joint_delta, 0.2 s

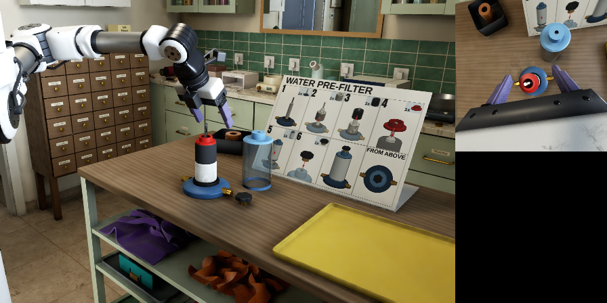R joints -40 101 81 125 107 84 -79, 711 -172 1069, 53 -8 -84, -15 -99 0, 81. Torso joints 685. Camera -143 -632 1314, 85 42 -32, 44 -90 1

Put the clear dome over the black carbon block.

R571503517407490497525529
